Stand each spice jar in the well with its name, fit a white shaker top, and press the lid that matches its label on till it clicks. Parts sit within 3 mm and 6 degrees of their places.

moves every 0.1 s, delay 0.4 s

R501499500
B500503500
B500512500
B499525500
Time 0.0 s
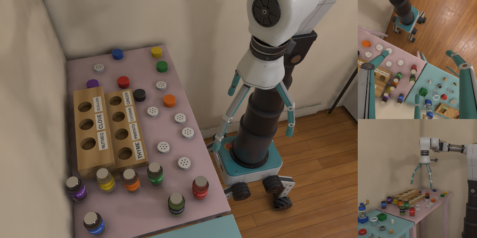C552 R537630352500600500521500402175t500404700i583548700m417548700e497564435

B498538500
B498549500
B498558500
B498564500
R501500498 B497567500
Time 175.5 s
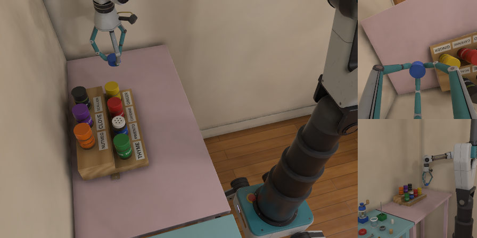C552 R444667449495600506447503415038t500476697i521513698m477515699e524580493

R514495429498490501500e477499470
R514496429499490501500
R514499430499491500500
R513502434499492500500
R511506444499494500500
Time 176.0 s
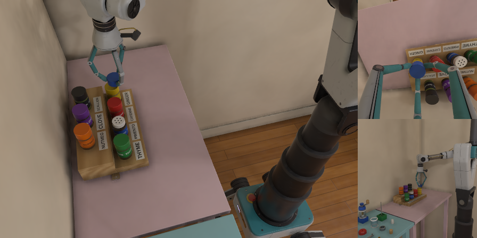C552 R449665420494600504461501408038t500476697i521514698m477514699e515581482

R509509459499496501500
R507509475
R504506487
hold
R501500498500499500500
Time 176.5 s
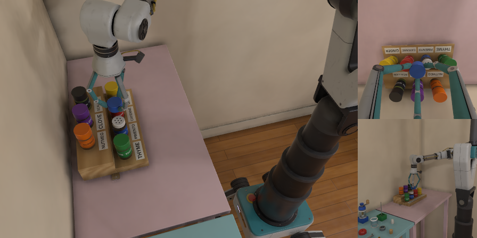C552 R452665395493600502471500404038t500476697i521514698m477514699e506583469

hold
hold
hold
hold
R502498499
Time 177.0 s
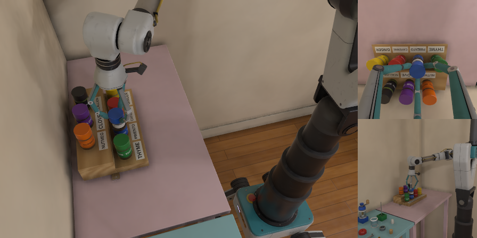C552 R453668390492600502473500404038t500476697i521514698m477514699e505584467

R502501499
R502507500
R502512500500500499500
R502515500
R502516499
R502515499
R502515499
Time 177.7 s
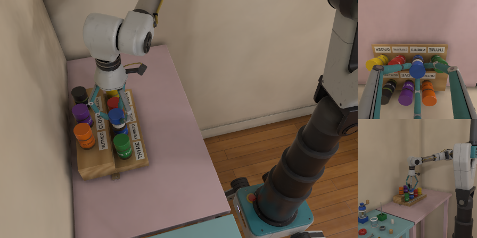C552 R453670390493600502473500404038t500476697i521514698m477514699e506585467

R501514500t500540484i447468469m555465466e500504499
R501515500
R502516500
R502519500
Rt500543482m554468469
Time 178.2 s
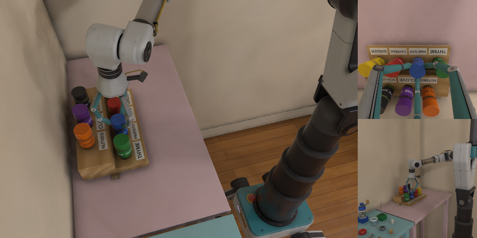C552 R454676390494600502473500404038t500476697i521513698m477514698e506588466

hold
hold
R502507501t500533488i459476480m543475480
R502498501t500511497i485491496m516491496
R502496501t500499500i500500501m500500501
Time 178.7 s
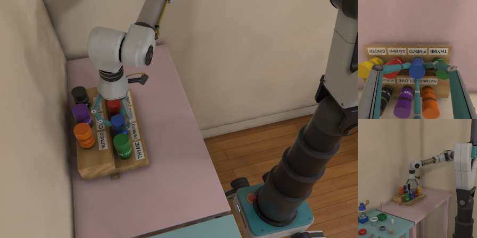C552 R454677390492600502473499404038t500475697i520512697m477514698e505588466

R502496501t500498500i501500500m499500500
R502496501t500498500i501500500m499500500
R502495500t500498500i501500499m499500499
R502488499t500495501i505503500m496502500
R503478499t500493501i508504500m495503500
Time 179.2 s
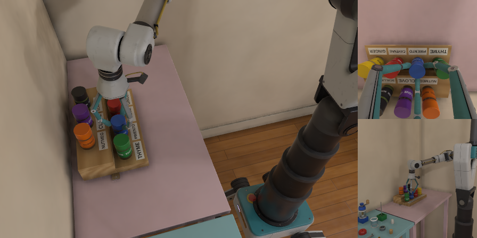C552 R454676390493600502473500404043t500473697i522514699m475515699e505587466

R509465501500500499500t500495502i506503501m496502501
R516454503500500498500
R525448506500500497500t500499501i501501501e506476516
R531449508499500496500e509476520
R534453509499500496500e511477522
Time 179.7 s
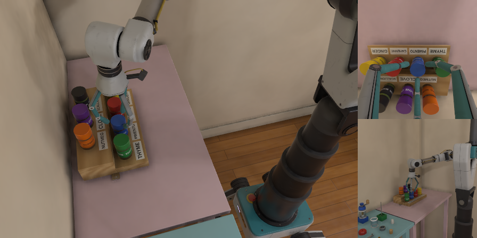C552 R454671390494600502473500404057t500465698i530517698m470518699e506585467

R533460509499500496500
R528472507
R522482505
R513491502500500498500
hold
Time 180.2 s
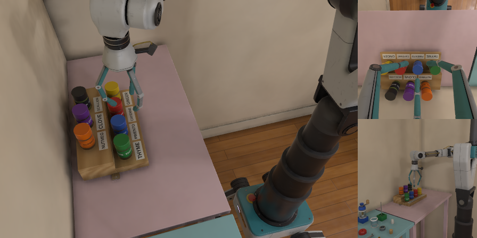C552 R465652393498600500473500404059t500465699i531518699m469518699e509576474

hold
R502499499
hold
hold
hold
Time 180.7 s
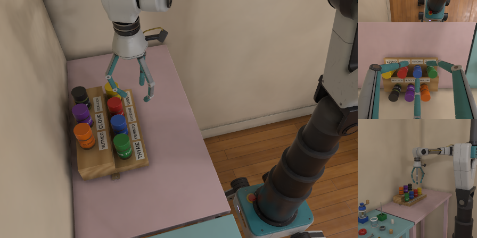C552 R471648395500600500473500404059t500465699i531518699m469518699e511574477

hold
hold
R501500499
hold
hold
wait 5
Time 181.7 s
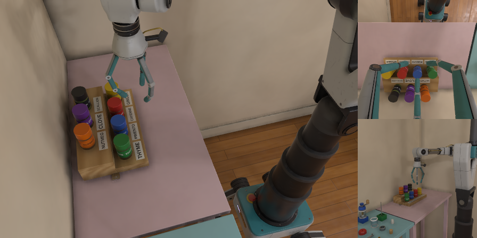C552 R471648395500600500473500404059t500465699i531518699m469518699e511575477

hold
hold
hold
hold
hold
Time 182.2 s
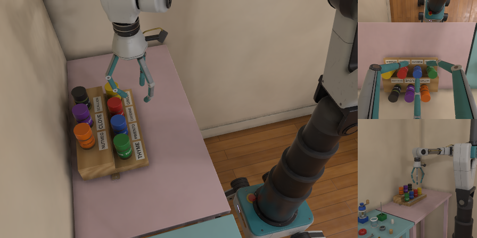C552 R471648395500600500473500404059t500465699i531518699m469518699e511575477

hold
hold
hold
hold
hold
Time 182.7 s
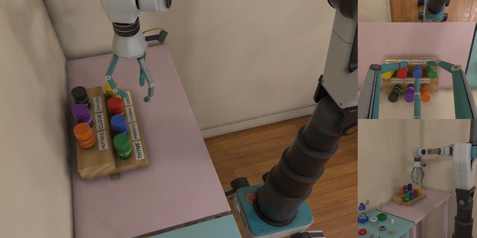C552 R471648395500600500473500404059t500465699i531518699m469518699e511575477

done
